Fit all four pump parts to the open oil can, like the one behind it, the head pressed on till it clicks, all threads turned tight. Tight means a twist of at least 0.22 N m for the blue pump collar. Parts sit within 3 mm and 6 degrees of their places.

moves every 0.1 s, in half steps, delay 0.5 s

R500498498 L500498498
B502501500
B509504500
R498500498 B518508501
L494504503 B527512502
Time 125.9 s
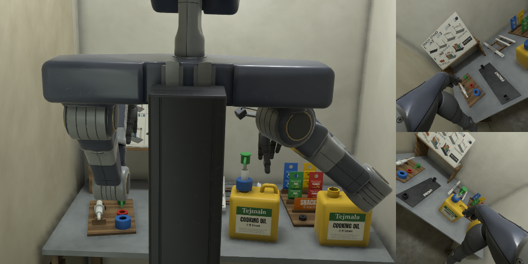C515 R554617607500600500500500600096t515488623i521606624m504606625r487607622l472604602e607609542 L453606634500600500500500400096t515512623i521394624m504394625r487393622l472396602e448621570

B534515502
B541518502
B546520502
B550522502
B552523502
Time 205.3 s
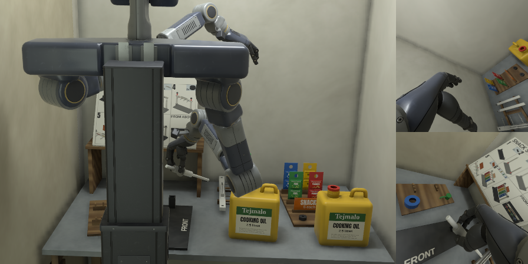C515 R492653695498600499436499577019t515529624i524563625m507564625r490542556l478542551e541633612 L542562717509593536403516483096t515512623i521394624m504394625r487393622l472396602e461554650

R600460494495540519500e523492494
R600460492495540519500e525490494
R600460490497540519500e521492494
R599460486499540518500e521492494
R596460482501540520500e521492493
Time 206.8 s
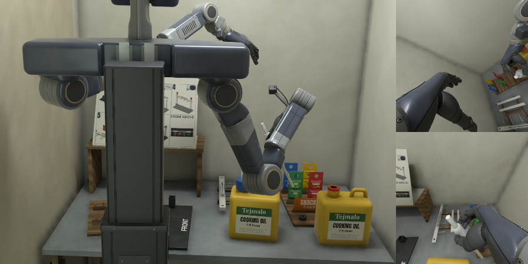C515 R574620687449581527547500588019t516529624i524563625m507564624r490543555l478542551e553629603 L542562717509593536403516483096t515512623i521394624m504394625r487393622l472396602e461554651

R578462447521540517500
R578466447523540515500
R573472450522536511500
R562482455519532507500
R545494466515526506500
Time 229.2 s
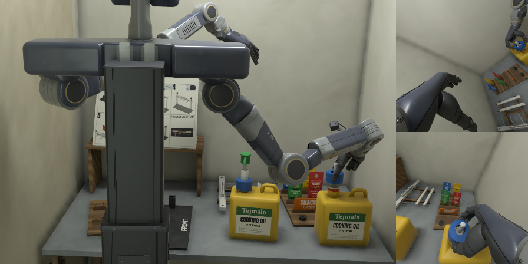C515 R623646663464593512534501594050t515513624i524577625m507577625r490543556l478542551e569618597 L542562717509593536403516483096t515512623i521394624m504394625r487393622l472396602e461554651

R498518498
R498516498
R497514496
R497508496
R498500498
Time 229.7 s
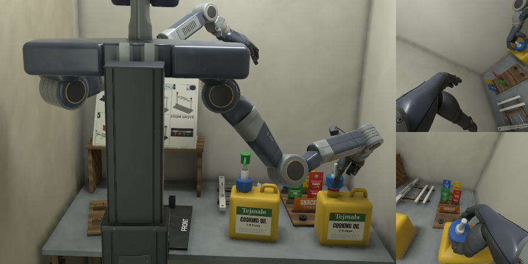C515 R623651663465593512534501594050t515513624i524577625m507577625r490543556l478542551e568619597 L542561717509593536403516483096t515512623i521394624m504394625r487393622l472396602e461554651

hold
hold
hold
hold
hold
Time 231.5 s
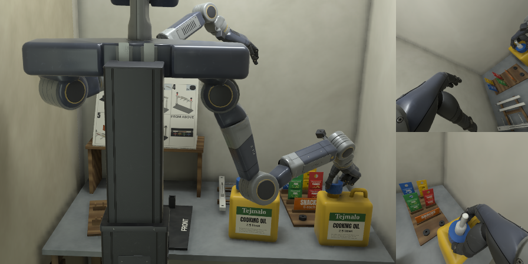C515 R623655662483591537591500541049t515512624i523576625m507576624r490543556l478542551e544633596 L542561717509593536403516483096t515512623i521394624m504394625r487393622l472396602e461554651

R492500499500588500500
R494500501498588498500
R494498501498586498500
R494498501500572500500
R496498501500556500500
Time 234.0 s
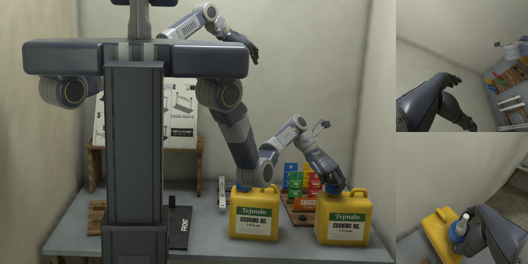C515 R622655662537591517541500409052t514511624i523577625m507577625r490543556l478542551e548629616 L542561717509593536403516483096t515512623i521394624m504394625r487393622l472396602e461554650

R503496495502406500500t501501500m500502500r500498506l501498505
R506496497500408500500r500499504l501499504e497502468
R508498497502410498500r500497504l501499506
R508498497502408500500t500501500m500501501r500499505
R506498499500404500500l500499504
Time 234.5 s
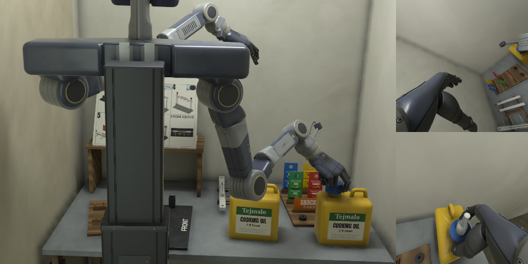C515 R622655662519592535587501450060t514508624i523583625m507582625r490543556l478541551e537635601 L542561717509593536403516483096t515512623i521394624m504394625r487393622l472396602e461554651

R506496501502402500500r500501503l500500502
R504496501502402502500
R502496502502410500500
R501496504502424500500
R498494502500448500500
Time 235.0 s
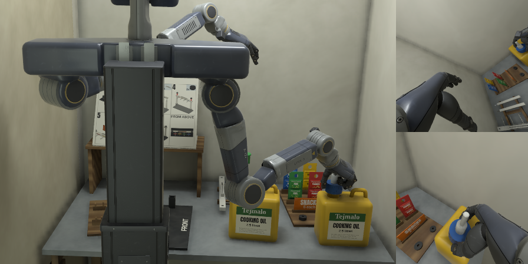C515 R623655662485592537594501535060t515509624i523584625m507585625r490540564l479539558e545633595 L542561717509593536403516483096t515512623i521394624m504394625r487393622l472396602e461554651

R496494501500478500500
hold
hold
R497498496
hold
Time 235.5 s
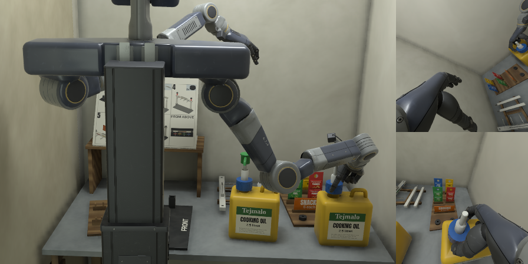C515 R624655662462591516539500592060t515509624i523584625m507585626r490540566l478539560e567619597 L542562717509593536403516483096t515512623i521394624m504394625r487393622l472396602e461554651

Rt500505500i500496500m500496500
Rt500506500i500495500m500495500
R500498500i500495500m500495500
Rt500499500i500495500m500494500
Rt500499500i500501500m500494500
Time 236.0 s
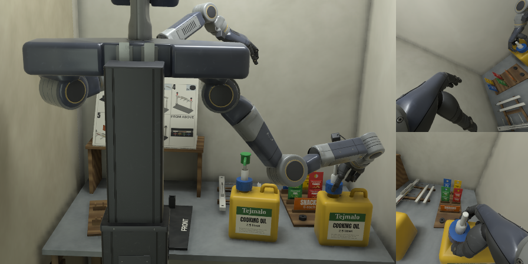C515 R623655662462591514534500594060t515509624i523584625m507585626r490540566l478539560e568619597 L542561717509593536403516483096t515512623i521394624m504394625r487393622l472396602e461554651

R498498500500502500500i500501500m500498500
R498498500500506500500t500507500i500498500m500499499l501500499
R498498498500522500500t501514499i500494499m499496498r500500497l501500497
R497498494500542500500t501517498i500492499m499494498
R497498494500564498500r500500497
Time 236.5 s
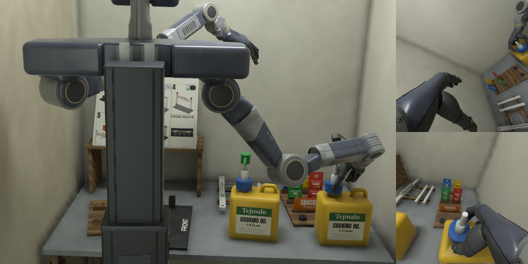C515 R623655662462591514534500594052t515511624i523579625m507578626r490540566l478539560e568619597 L542561717509593536403516483096t515512623i521394624m504394625r487393622l472396602e461554651

R495500495500582498500t502516498i499493499m500493498r500500497l501500498
R495498495500588500500l501500498
R495498495500588500500m500493499r500500497l500500498e421534503
R493500495500590500500r500500497l500500498
R493500497500590498500
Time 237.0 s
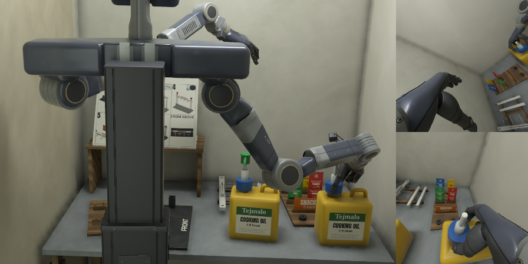C515 R624655662466591522555501583050t514512624i524577625m506577625r490540563l479539557e558626595 L542561716509593536403516483096t515512623i521394624m504394625r487393622l472396602e461554651

R491500497500588498500i500494500m500494499r500501498l500501498
R492500499500588500500
R494500501500590500500
R494500501500590498500r500501499l500501498e541486540
R494498501500590498500
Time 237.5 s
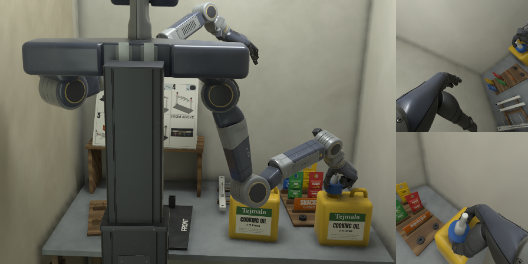C515 R623655662493591540599501515049t514512624i523577625m506576625r490540559l479540554e538635597 L542561717509593536403516483096t515512623i521394624m504394625r487393622l472396602e461554651

R496498503498588500500
R498498502498576500500t504517498r499501499
R498498502500558498500
R500498500500532498500
hold
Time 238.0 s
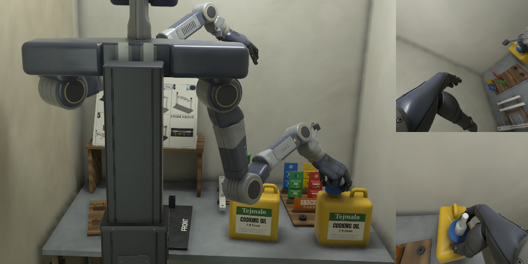C515 R622655661526591532577501437049t513512624i524577626m506576625r490541557l478541552e542633606 L542561717509593536403516483096t515512623i521394624m504394625r487393622l472396602e461554650

Rt506516499i499494499m500493498r500501499
hold
Rt504512499i499495499m500495498
Rt501504500i500498500m500498500r500499500
R502498500t499500499i501501500m500501500
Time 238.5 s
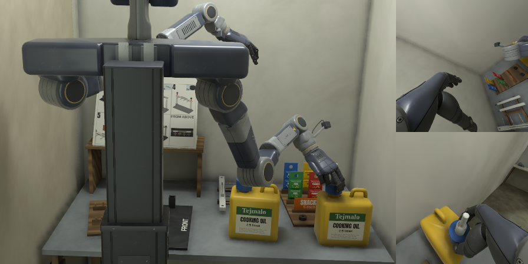C515 R622655662538591515536500407049t513512624i524577626m506577625r490542556l478541551e549628617 L542561717509593536403516483096t515512623i521394624m504394625r487393622l472396602e461554650

R500498502t499498499i501502500m500503500
R500498502500494500500t500497500i500504500m500504500
R500498498500474500500t500496500i500505500m500504500
R497498494500450500500t501499501i500506500m500505500r500498503l501498502
R499498492500424500500t502501501i500503500r500499506l500498505e460530431
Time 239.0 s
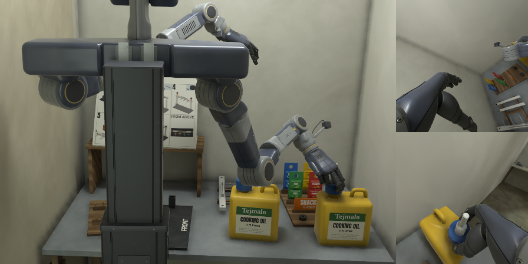C515 R622655662538591515536500407051t513511624i523577626m506577625r490542556l478541551e549628617 L542562717509593536403516483096t515512623i521394624m504394625r487393622l472396602e461554650

R501498492500406502500r500499505l500499504e451530425
R503498493500402502500l500500506e452522439
R505498495502406500500r500500502l501500504
R506498497502408498500r500500502l501500504e490504465
R506498499502410498500r500500502
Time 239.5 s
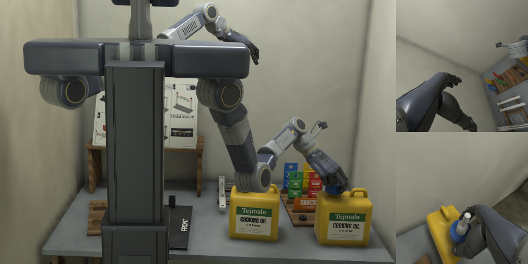C515 R622656662530591527567500426061t513508624i524584626m506584625r490540559l478540553e543633608 L542561717509593536403516483096t515512623i521394624m504394625r487393622l472396602e461554651

R508496497502408500500r500500502
R506498499500404500500r500500502
R506498499500402500500r500500502
R506498501502400502500
R505496503502406502500
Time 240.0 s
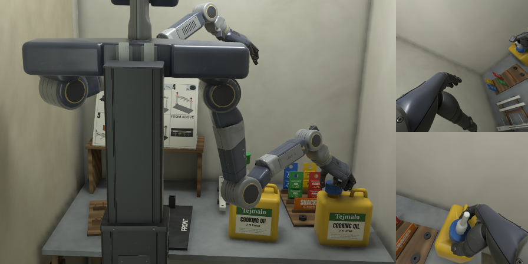C515 R623656662497592540600501506060t514509625i524584626m506584625r490540564l479539559e537635596 L542562717509593536403516483096t515512623i521394624m504394625r487393622l472396602e461554651

R501494504502420500500
R498492502502444500500
R498494498502474500500
hold
hold
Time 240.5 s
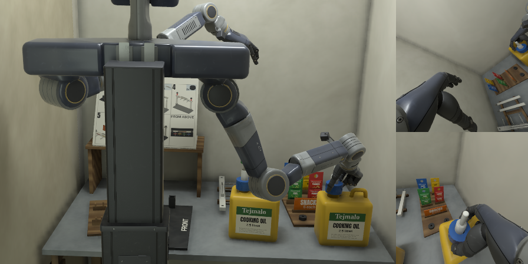C515 R623656662466591522556501583060t514509625i524584626m506584625r490540566l479539560e560625594 L542561717509593536403516483096t515512623i521394624m504394625r487393622l472396602e461554651

hold
R498498498t501504500i500495500m500495500
R498498500500502500500
R498498502t500504500i500495500m500495500
Rt500504500i500495500m500495500
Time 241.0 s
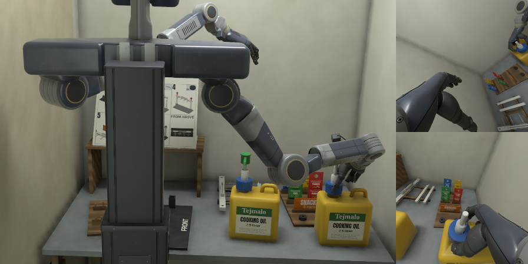C515 R623655662462591514533500594060t514509625i524584626m506584625r490540566l479539560e568619596 L542561717509593536403516483096t515512623i521394624m504394625r487393622l472396602e461554651

R498496500500502500500t500499500i500495500m500495500
R498498500500506500500i500499500m500495500
R498498498500522500500t501504500i500499500m500499500
R497498494500542500500t501512499i500497499m500499499r500500498l500500498
R495500493500564500500t502518498i499494499m500497499r500500497
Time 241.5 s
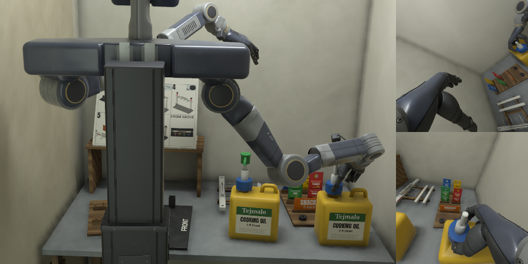C515 R623655663462591514534500594052t515512625i524578626m506578625r490540566l479539560e568619596 L542561717509593536403516483096t515512623i521394624m504394625r487393622l472396602e461554651

R495500493500580500500i499494499m500495499l501500497
R495498495500588500500t502517498i499492499m500494499r500500497
R493498497500590500500t502516498r500500497l501501498
R493498497500590500500l500500498
R493500497500588498500t504516498r500500497l500500498
